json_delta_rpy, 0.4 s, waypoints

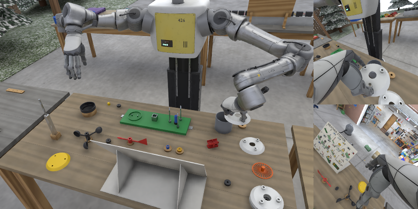R 565 -299 414, 0 0 -100, 97 26 0, 104, tips 9 -10 133, 25 112 135, 6 113 135, -11 113 131. L 430 363 181, -30 22 -93, 54 84 3, 47, tips 12 -9 134, 16 -97 136, 7 -48 69, -11 -47 61. Base. Camera 1284 326 847, -75 -30 -59, -32 94 -7

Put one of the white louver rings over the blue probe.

{"right": {"position": {"x": 0.3, "y": -0.3, "z": -0.2}, "rotation": {"roll": 0.1, "pitch": 0.0, "yaw": 0.0}, "thumb": {"thumb_x": 0.0, "thumb_y": 0.1, "thumb_z": 0.0}, "index": {"index_x": 0.0, "index_y": -0.2, "index_z": 0.1}, "middle": {"middle_x": 0.1, "middle_y": -0.1, "middle_z": 0.0}, "ring": {"ring_x": 0.0, "ring_y": -0.2, "ring_z": 0.1}}, "left": {"position": {"x": -17.5, "y": -154.5, "z": 7.5}, "rotation": {"roll": 0.9, "pitch": 2.5, "yaw": 2.7}, "grip": 0.31, "thumb": {"thumb_x": -0.1, "thumb_y": -8.5, "thumb_z": -0.1}, "index": {"index_x": 0.3, "index_y": 8.2, "index_z": 0.5}, "middle": {"middle_x": 0.0, "middle_y": 0.0, "middle_z": -0.1}, "ring": {"ring_x": 0.0, "ring_y": -0.1, "ring_z": 0.0}}}
